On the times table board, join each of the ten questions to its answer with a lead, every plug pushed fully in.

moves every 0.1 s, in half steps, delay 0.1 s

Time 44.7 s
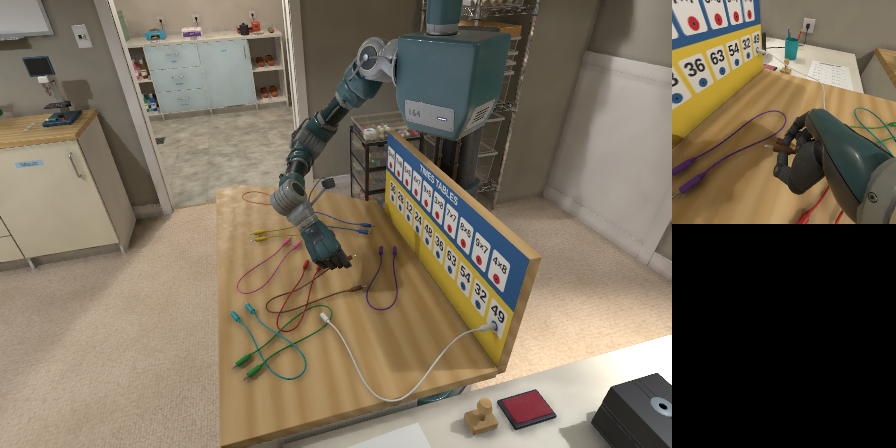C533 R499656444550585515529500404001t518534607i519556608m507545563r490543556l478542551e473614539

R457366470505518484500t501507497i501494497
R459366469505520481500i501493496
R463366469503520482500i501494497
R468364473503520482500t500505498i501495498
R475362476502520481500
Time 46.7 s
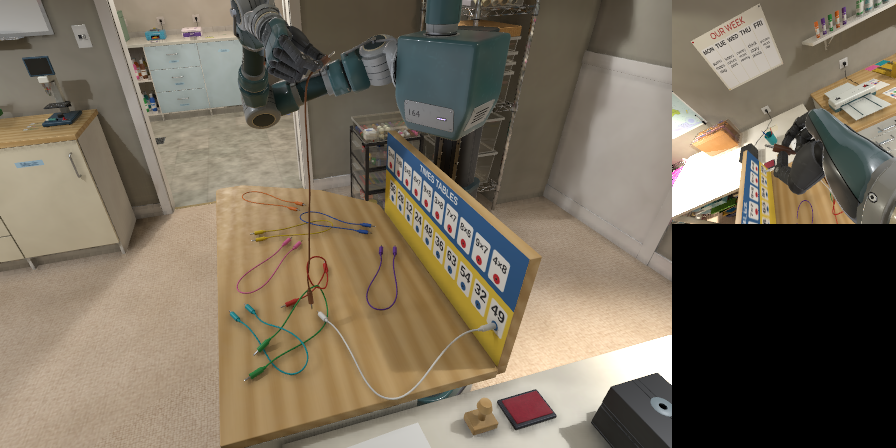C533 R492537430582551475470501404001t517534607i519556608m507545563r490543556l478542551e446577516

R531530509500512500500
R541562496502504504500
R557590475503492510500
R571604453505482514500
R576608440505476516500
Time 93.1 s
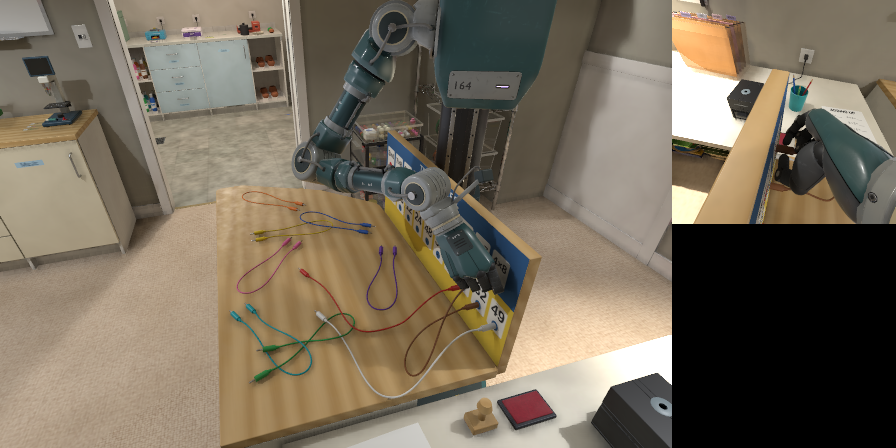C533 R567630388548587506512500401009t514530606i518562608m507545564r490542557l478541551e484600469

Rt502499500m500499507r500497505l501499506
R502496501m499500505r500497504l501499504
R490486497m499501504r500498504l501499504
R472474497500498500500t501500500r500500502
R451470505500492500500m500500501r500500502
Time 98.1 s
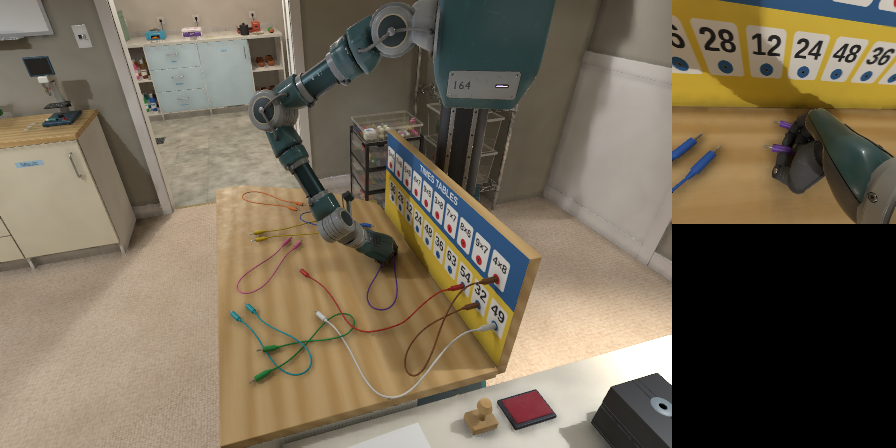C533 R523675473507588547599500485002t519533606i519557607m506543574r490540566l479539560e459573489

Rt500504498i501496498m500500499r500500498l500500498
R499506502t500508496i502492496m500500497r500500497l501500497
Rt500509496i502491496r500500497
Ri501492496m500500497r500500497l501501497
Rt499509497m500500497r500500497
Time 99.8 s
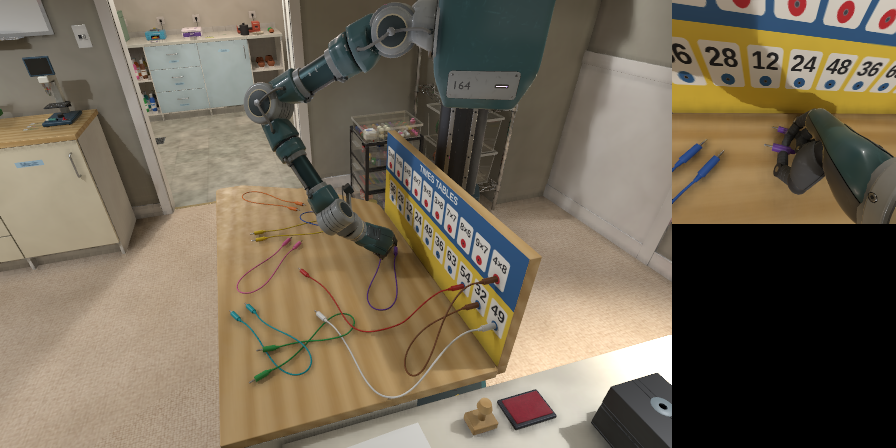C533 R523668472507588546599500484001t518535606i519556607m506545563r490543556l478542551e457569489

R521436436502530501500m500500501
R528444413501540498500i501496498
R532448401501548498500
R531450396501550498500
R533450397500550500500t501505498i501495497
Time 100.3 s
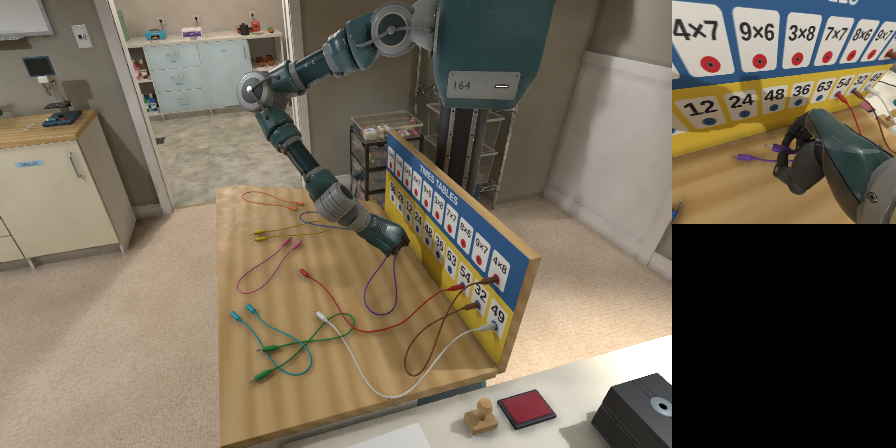C533 R530652451522588542588501453001t518534606i519556608m506545563r490543556l478542551e454563489

R533452397500552500500t500504498
R534452395501552498500
R534450395501550498500t500505497
R535450398500550500500t500504498i500496498m500500499
R535450398500552500500t501505498i501495498
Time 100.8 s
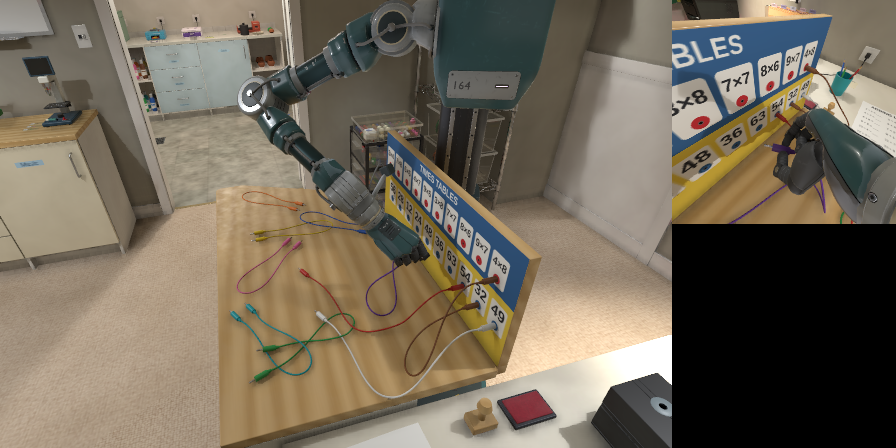C533 R538640423539588529559501419001t518534606i519556607m506545563r490543556l478542551e454566484

R535454404501550498500t501504498i501496498
R540458415501546498500t501505497i501495497
R546470437500536500500t500506497i500494497
R554484466499524502500t500507497i501493497
R548496489499512502500t500508496i501492496
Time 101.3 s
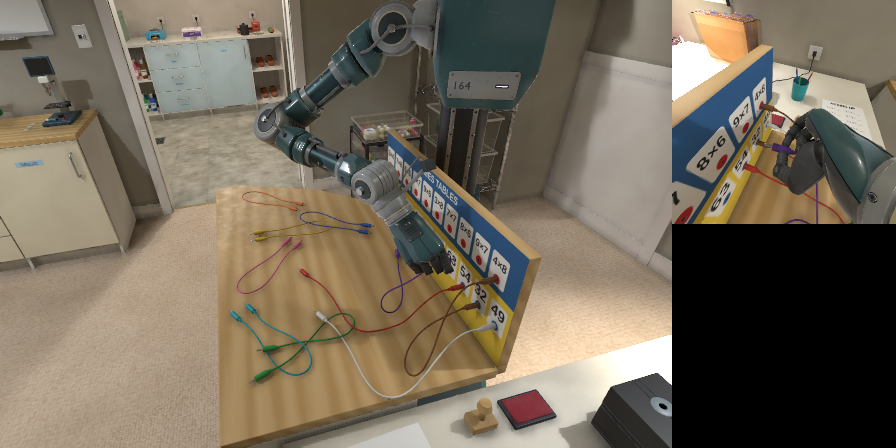C533 R549630401548587513525501403001t518535606i519556607m506545562r490543556l478542551e463581479

R537500501t500505498i501495498
R524502505t500504498i501497498
Rm500500501
hold
R503500502
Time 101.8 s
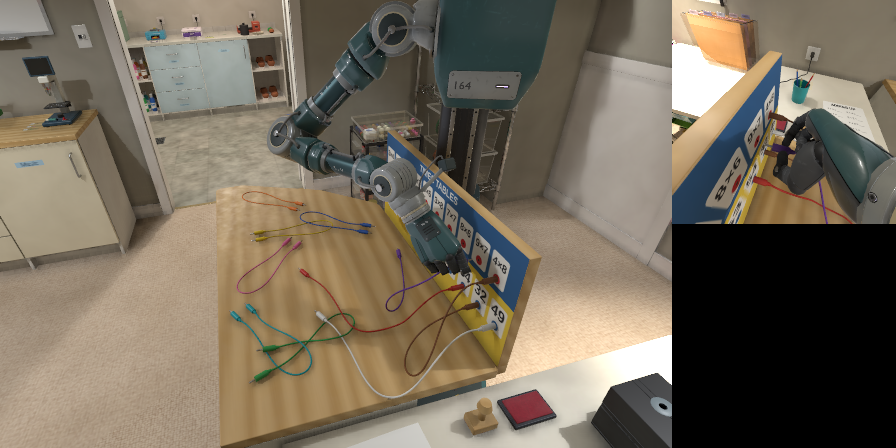C533 R555630401548587511522500402001t518534606i519556608m506545563r490543556l478542551e469588479

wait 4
R503500502
hold
hold
hold
R512504501500508500500
R519506502500512500500
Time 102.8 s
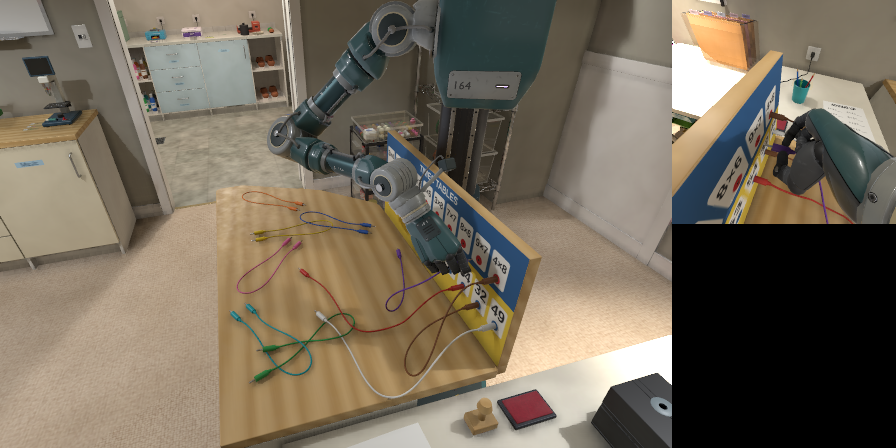C533 R555630401548587511522500402001t518534606i519556608m506545563r490543556l478542551e470589479

R519504505500510500500i500495498
R512500504i500496498
R510498503
R510498503
R512498504
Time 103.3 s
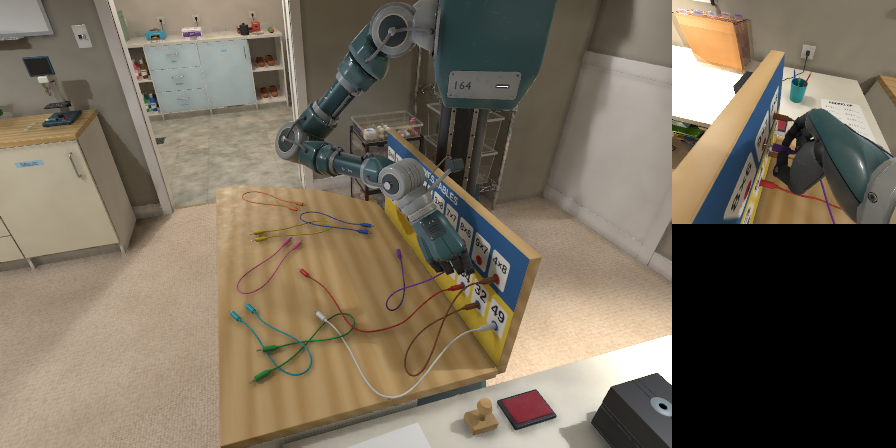C533 R559630402548587508515501401001t518534606i519556608m506545563r490543556l478542551e474592481

R512498504
Ri501495498
Rt501505498i501494497
Rt501506498
Rt501507497i501493496
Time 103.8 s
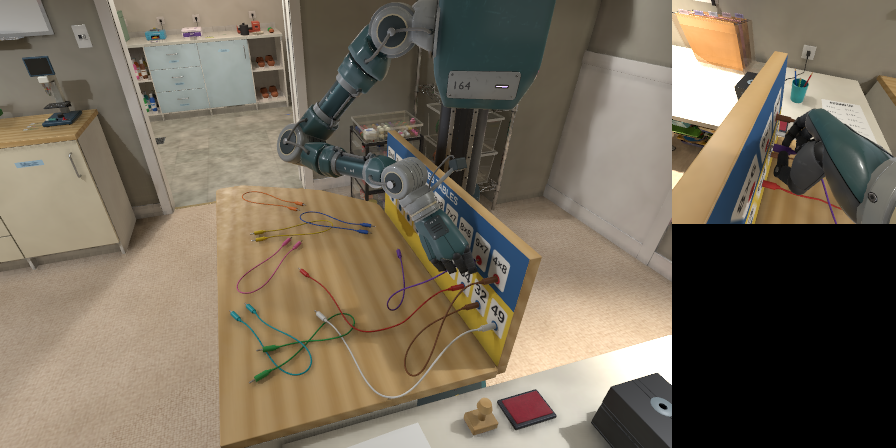C533 R560630402548587508515501401001t517535606i519556608m506545563r490543556l478542551e475593481

R508500503t502510495i502490494
R515500504500502500500t503517491i503484490r499500501l501499501
R522498507500506500500t504521488i505481487
R530498510500508500500t504521487
R532498511500508500500t504522487i504480486r500501499l500501499
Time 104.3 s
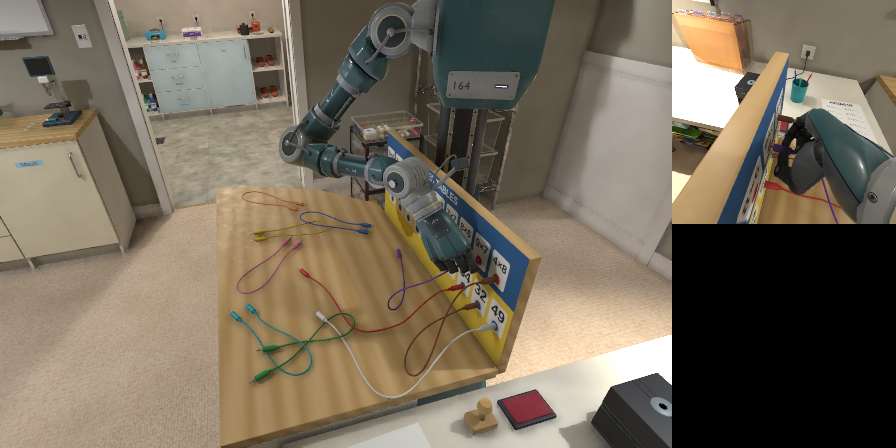C533 R561630402548587507514501401001t517535606i519556607m506545563r490543557l478541552e477595482

R533498510498508499500i505480486
R534498511498506499500m500500499
R527500511501504498500
hold
R512500504501496498500
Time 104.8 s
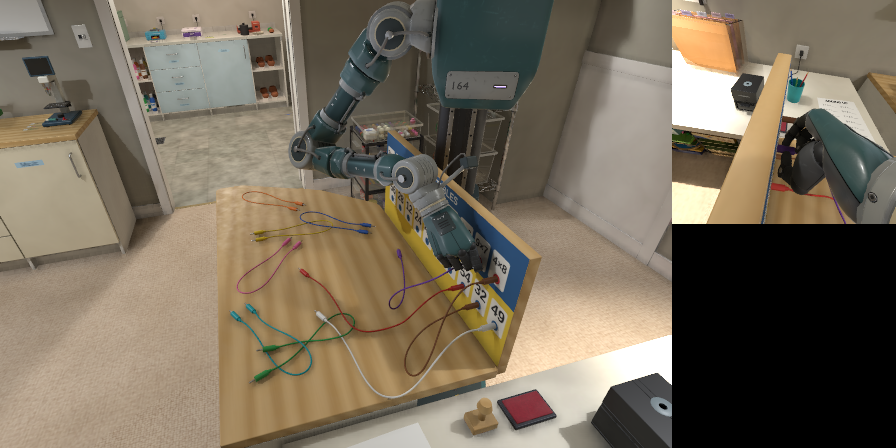C533 R564630403548588503507500400000t512537605i519556608m506545563r490543556l478542551e482598485

R502500501500492500500
R500500500
hold
R502498501
hold
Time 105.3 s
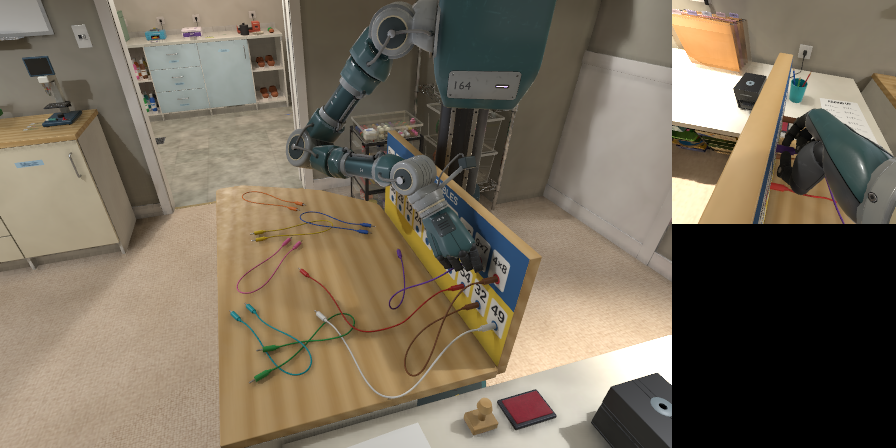C533 R563630403548587505510500401000t514536605i519556608m506545562r490543556l478542551e480597483

Rt505516491i504484490
Rt501506497i501494497
Rt500499500i500501500
Rt500499500
R503502502t500498500i500501500
Rt500497500i500502499
Rt501494500i499507499m500499502r500499501l500499501
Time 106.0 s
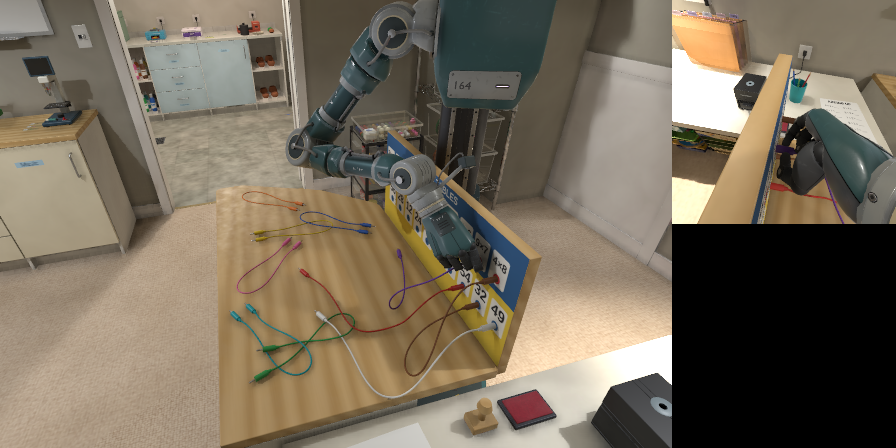C533 R563630403548587505510500401002t513534606i518558608m506545562r490543556l478542551e479597483

Rt502493501i499509499m500499506r500500503
Rt503497500i499506500r500499504l500499504
Rm500500506r500497505l501498506
R500498500m500500506r500498506
R488486496t501500500l500500503
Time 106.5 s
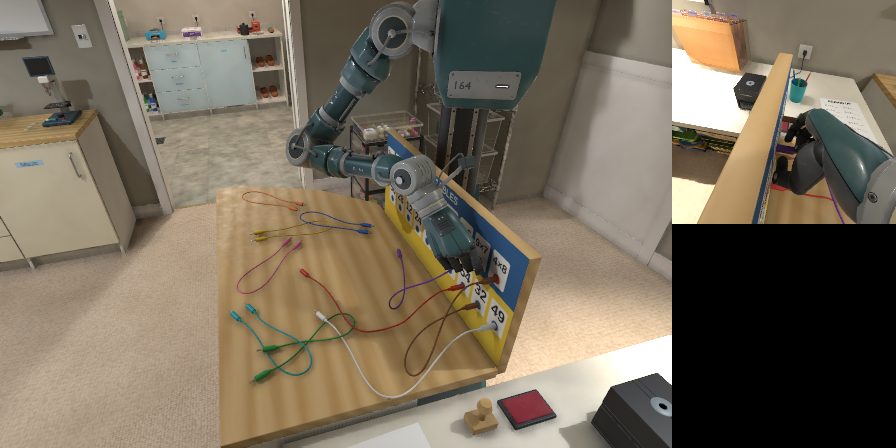C533 R563630403548587505510500401012t516528606i517566607m506544569r490541560l478540555e479597483

R471476495500498500500m500500503r500500502l500500502
R451476508500486500500r500500502
R440486530500472500500
R450516560500454500500l501500501
R466548587501438498500
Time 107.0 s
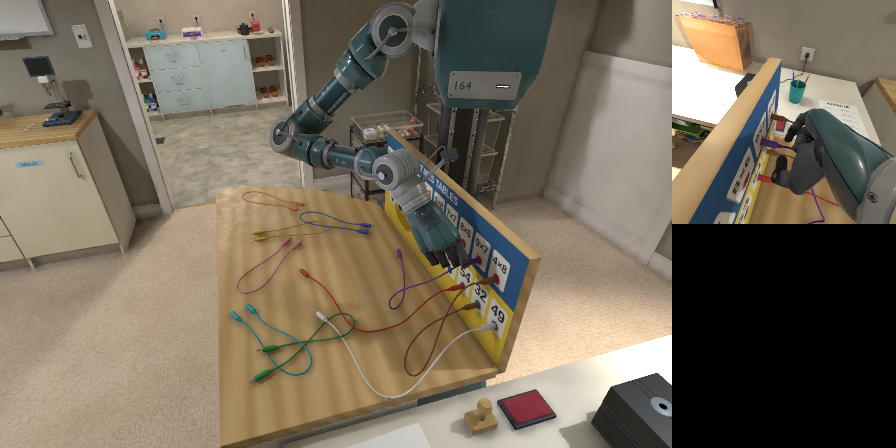C533 R554626405548587510520500402012t517528606i517567607m506544574r490540566l478540559e468586483

R474566601501432498500
R474568601500432497500
R475568602501430498500
R477568603501428498500
R479564607501428498500
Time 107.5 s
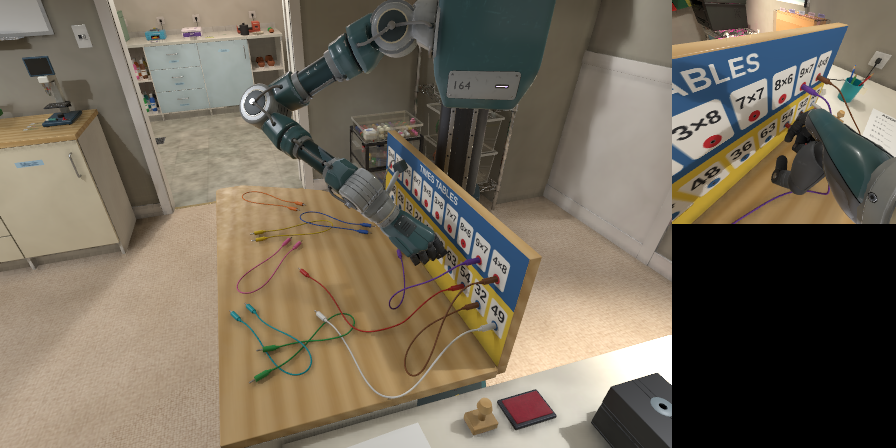C533 R545641430535587535570501429012t517528606i517567607m506544574r490540566l479540559e455569481

R479562607501428498500
R479562607500428500500
R480562603500430500500
R482556587500440500500
R485550566502456501500
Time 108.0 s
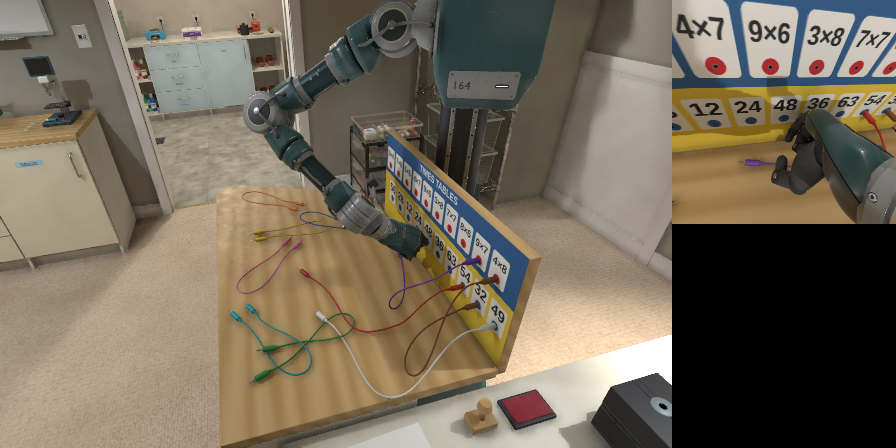C533 R537657457508587549599500484012t517528606i517567607m506544574r490540566l479540559e458574479

R492540544502472501500
R497528528500482500500
R500514513
hold
hold
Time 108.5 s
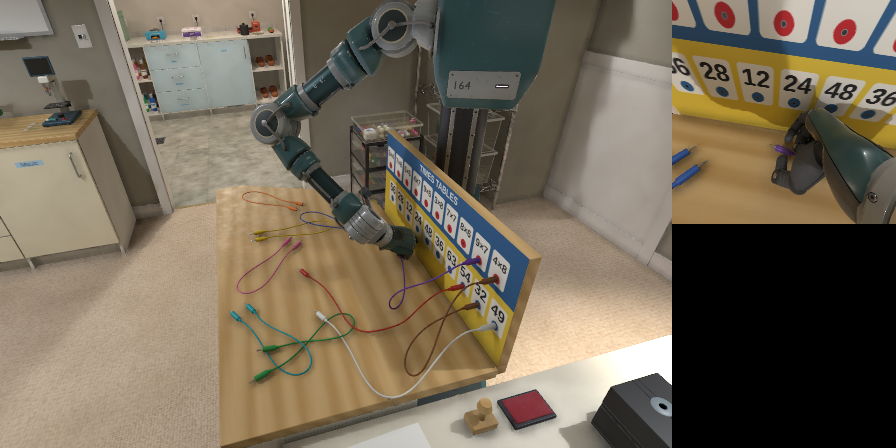C533 R534666468496586550600499509012t517528606i517567607m506544574r490540566l479540559e461578478

hold
hold
hold
R500500500
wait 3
R507504500500504503500
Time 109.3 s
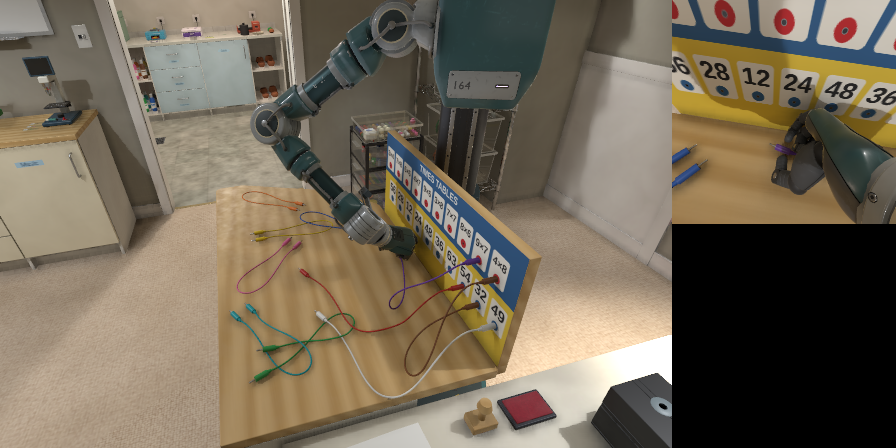C533 R534666468496586550600499508012t517528606i517567607m506544574r490540566l479540559e461578478

R519514502500510503500
R522522504500510500500
R515526504
R513524502500502500500i500501501
R510516503
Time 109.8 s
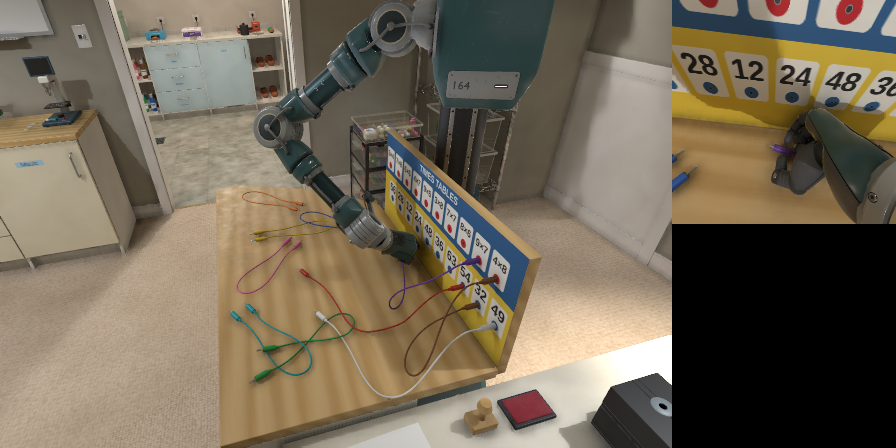C533 R536671468499586551600500502011t517528606i518565607m506544574r490540566l479540559e463581479

hold
R509502504i499503500
R509502504t500505500i500495500
hold
Ri501495500
